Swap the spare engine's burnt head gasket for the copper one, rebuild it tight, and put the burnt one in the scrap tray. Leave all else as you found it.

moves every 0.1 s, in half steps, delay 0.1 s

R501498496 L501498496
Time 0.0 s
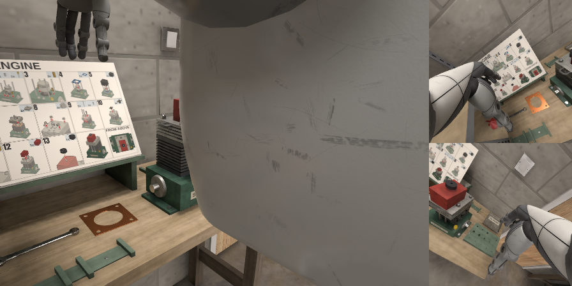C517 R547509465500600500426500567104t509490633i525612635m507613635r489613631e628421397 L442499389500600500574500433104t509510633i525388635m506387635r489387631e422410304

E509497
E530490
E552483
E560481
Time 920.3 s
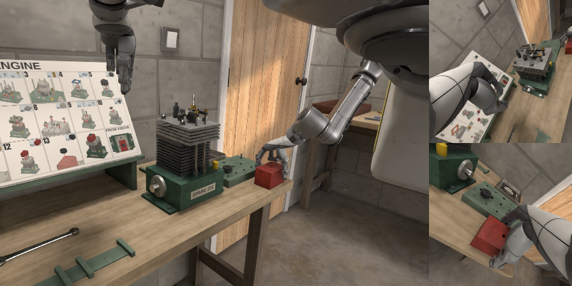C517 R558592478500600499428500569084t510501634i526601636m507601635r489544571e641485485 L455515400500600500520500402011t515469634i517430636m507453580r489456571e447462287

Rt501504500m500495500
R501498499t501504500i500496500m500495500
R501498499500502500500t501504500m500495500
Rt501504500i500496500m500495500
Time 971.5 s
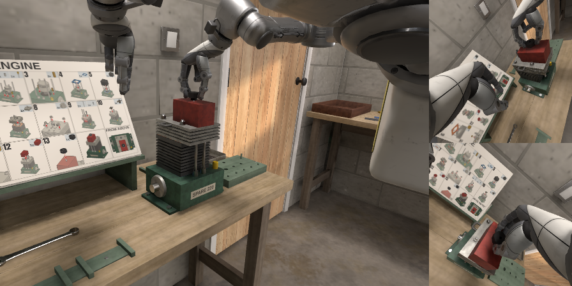C517 R489522443499600499423500564028t515529634i526572636m507573635r489545561e583472480 L454515400501600500519500402011t515469634i517430636m507453580r489456571e447461287

R507496502500502500500t501512497
R504498502500532500500t501512497
R504498502500574500500t501511498i499492498m500493498e433494467
R506498500501570499500t500505499i499497499m500497499
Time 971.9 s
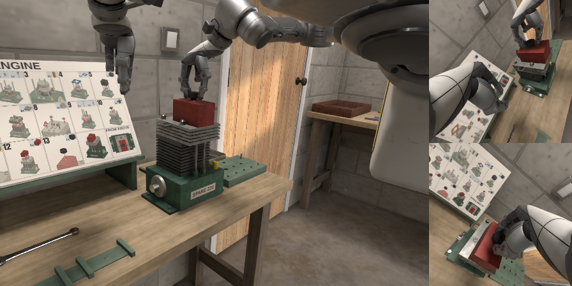C517 R489522443499600499429500571028t515529634i526572636m507573635r489547560e581472479 L455515400500600500520500402011t515469634i517430636m507453580r489456571e447461286

R506498500501528499500t500500499i500501500m500501500
R506498500501470499500t500499500
R507498502501422499500i500501500m500501500
R506498500500394500500t500499500m500501500e587506539
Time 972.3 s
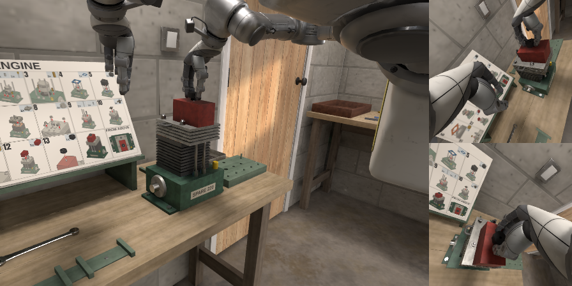C517 R489522443500600500446500584031t515527634i526574636m507575635r489547560e576471476 L454515400501600500519500402011t515469634i517430636m507453580r489456571e447461287

R503498500499386501500t500499500i500501500m500502500
R501498499499384501500t499495500i499505500m500505500r500499502
R501496499499386501500i499505499m500504500r500498505
R503496500497390503500i499503499r500497507
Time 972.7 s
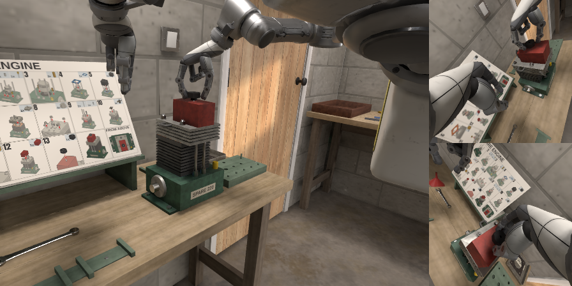C517 R490523443502600501402502521036t514525634i526577636m507578635r489547561e592472483 L455515400500600500519500402011t515469634i517430636m507453580r489456571e447461286

R501496501497396503500r500498507
R500496503497400503500i500499500r500499505
R500496500497398503500r500500503
R500496497497392503500
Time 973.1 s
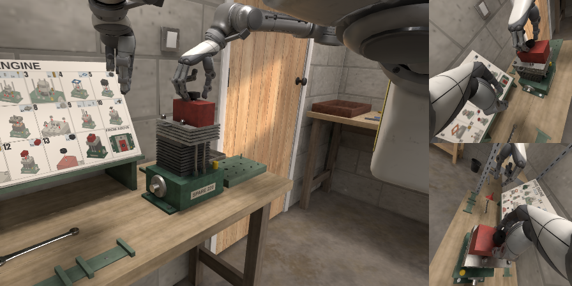C517 R490523444501600501415502448042t514522634i525580635m507580635r489543570e594470483 L455515400500600500520500402011t515469634i517430636m507453580r489456571e447461286

R500494497499388501500r500500501
R502496496497404500500t500502500i500498500m500497500e412520465
Rt501504500i500496500m500495500
Ri500496500m500495500
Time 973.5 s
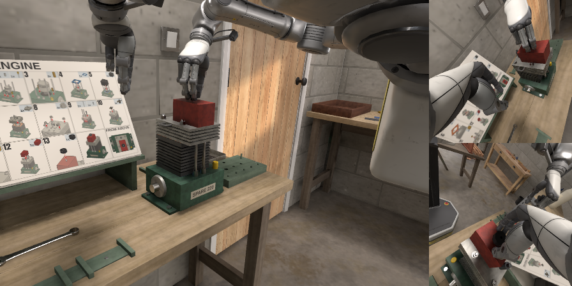C517 R490522444500600500473500404040t514522634i525579635m507579635r489543571e580477479 L455515400500600500520500402011t515469634i517430636m507453580r489456571e447461287

R504498499500496500500t501504500i500496500m500495500
R503496500i500496500m500495500
R501498501500500500500t500503500i500496500m500500499
R503498500500522500500t500498500i500496500m500500499
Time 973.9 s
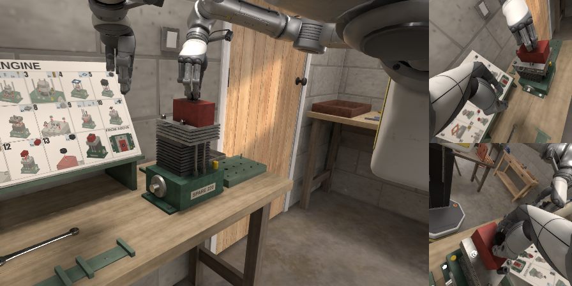C517 R490522443500600499480499402031t515526634i525574635m507574636r489543571e578476478 L455515400500600500519500402011t515469634i517430636m507453580r489456571e447461286

R503498500501564501500t500501500i499500500m500497499
R504498502501596501500t501507498i499498499m500494499r500500498
R506498503500606500500t501512498i499496499m500493499r500500497e574460523
R504498502499604501500t501512498i500494499m500492498r500500497
